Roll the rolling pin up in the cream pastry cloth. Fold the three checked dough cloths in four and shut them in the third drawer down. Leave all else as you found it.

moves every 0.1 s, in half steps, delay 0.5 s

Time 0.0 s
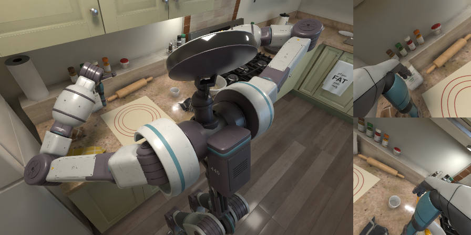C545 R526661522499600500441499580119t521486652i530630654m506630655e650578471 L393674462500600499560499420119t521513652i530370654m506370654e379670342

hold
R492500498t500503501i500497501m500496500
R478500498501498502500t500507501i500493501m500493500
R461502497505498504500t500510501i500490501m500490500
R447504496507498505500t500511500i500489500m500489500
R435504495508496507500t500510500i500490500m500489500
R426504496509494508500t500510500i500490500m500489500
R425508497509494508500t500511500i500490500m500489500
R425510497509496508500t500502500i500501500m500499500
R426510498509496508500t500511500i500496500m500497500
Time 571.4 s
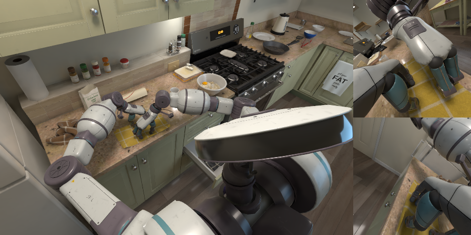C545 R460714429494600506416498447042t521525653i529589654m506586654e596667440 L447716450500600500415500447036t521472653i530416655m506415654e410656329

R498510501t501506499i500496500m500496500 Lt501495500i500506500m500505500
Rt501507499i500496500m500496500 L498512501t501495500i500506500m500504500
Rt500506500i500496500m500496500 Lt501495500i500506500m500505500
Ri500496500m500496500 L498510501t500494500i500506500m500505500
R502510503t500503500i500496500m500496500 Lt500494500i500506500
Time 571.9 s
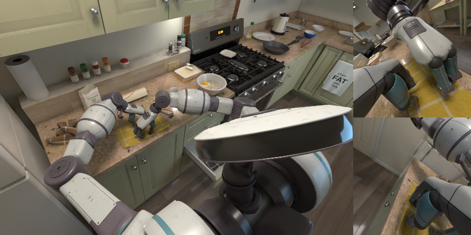C545 R460714429494600506416498447033t521528654i529584654m506580654e596667440 L447716450500600500415500447025t521468653i530422655m506421654e410656329

R502512503t500505500i500496500m500495500 Lt500494500i500507500m500504501
Rt500505500i500496500m500495500 Lt500494500i500507499m500504500
Rt500505500i500496500m500495500 L497512499t501494500i500506499m500505500
Rt500506500i500496500m500495500 Lt501493500m500505500
R499510503t500506500i500496500m500495500 Lt501498499m500505500
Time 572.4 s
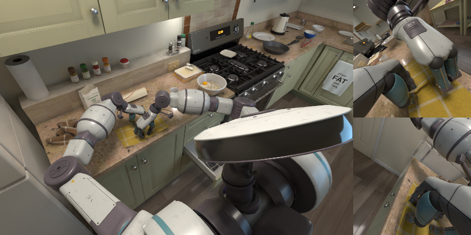C545 R460714429494600506416498446019t521536653i530578654m506573654e596667439 L447716450500600500415500447010t521461654i530431655m506429654e410656329

Rt500506500i500495500m500495500 L498512501t501496499m500503500
R499512503t500507500i500495500m500494500 Lt502482495i499511496m500504498
Rt501508499i500494500 Lt504469489i499519492m500507495
Rt501510497i500495498m501496498 L496510500t505460483i498526488m501511494
R501512502t503525491i500485494m501490495 Lm501511494
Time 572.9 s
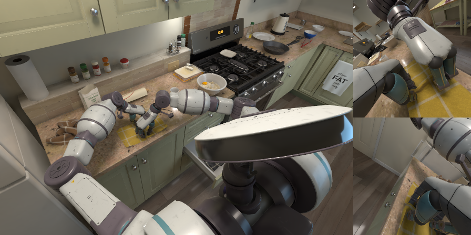C545 R460714429494600506416498447008t521541654i530573654m506566655e596667439 L447715449500600500415500447000t521456655i530436655m506435655e410656329

Rt505537485i499478491m502486493 L497510502
Rt506539483i499477490m501485492
Lt505461483i498525488
hold
hold
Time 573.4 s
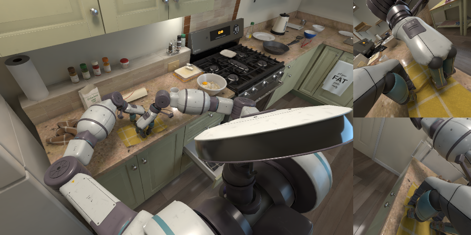C545 R460714429494600506416498446002t520544654i530569655m506564656e596667439 L447715449500600500415500447000t519456654i527437655m506437654e410656329

R501512502
L498512501
hold
hold
hold
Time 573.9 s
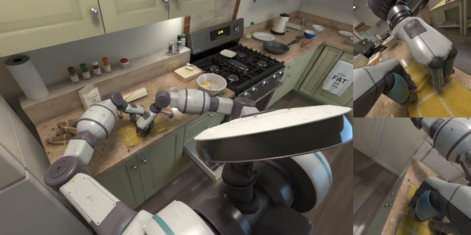C545 R460714429494600507416498446000t519546654i528566654m503563655e596667440 L447716450500600500415500447000t521455654i530437655m506437654e410656329

L498510501
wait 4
L498512501
hold
hold
L498510501
hold
hold
L497512502
hold
hold
R499508503 L498506501
R499502503 L498500501
R499494503 L498492501
R501484502500502500500 L498482501
R502474499 L499472498
R502470499 L501470497
R502470499 L502470499499502503500
R500472500499500498500 L500470500
R498472501 L501470502e497478502
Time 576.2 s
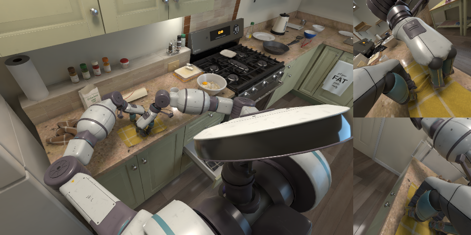C545 R460713429494600506416498446000t519547654i528566654m503562655e596667440 L447715450500600500415500447000t521455654i530437655m506437654e410656329

R498472501 L500472500e496480500
R500472500 L500474500e498484501
R502474499 L499476498
R500480500 L500480500
R500488500 L500488500
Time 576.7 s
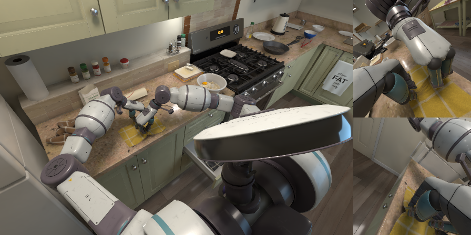C545 R460705430494600507415498447000t520547654i528566654m503562655e595663441 L447706449499600500415499448000t521455654i530437655m506437654e408651329

L500496500
hold
L500500500
R500500500
hold
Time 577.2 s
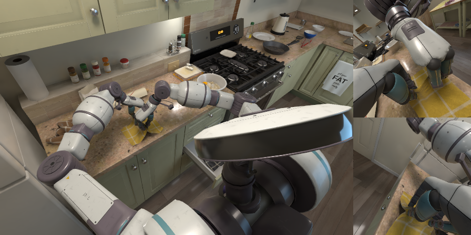C545 R460698430494600506415498447000t520547654i528566654m503562655e594661442 L447700449499600500415499448000t521455654i530437655m506437654e408648329

hold
R500492500 L500492500
R500480500 L500480500
R500466500 L500466500
R502460499 L500460500
R501452497e496474509 L500452500e495472503
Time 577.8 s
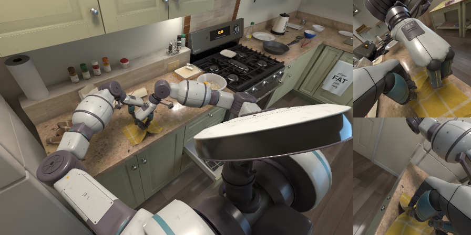C545 R459698430494600506415498447000t520547654i528566654m503562655e594661442 L447699449499600499415499448000t521455654i530437655m506437654e408648330

R500450500e496470509 L500448500e495468503
R500448500 L500448500
R500452500 L498452501
R500456500 L500458500
R500462500 L500462500
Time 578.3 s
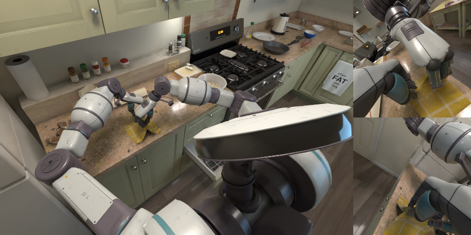C545 R459690430494600506415498447000t520547654i528566654m503562655e594657443 L447692449499600500415499448000t521455654i530437655m506437654e407644330

R500466500 L500466500
R499472498 L500472500
R501478497 L501478497500498500500
R501480493500498500500 L499480494500496500500
R502482487500496500500 L498482485500494500500e488484486
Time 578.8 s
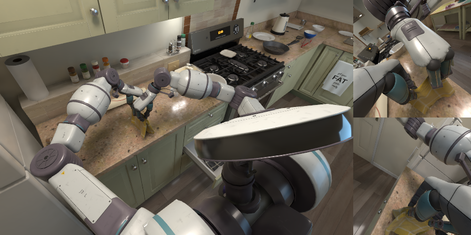C545 R460679430494600506415498447000t520547654i528566654m503562655e592652444 L447681449499600500415499448000t521455654i530437655m506437654e407639330

R500484479500494500500 L499482478500494500500
R502484471500494500500 L498484469500494500500
R503484464500494500500 L499486462499496498500
R502486460499494498500 L498488455499496498500
R501488453499494498500 L497488451500494500500
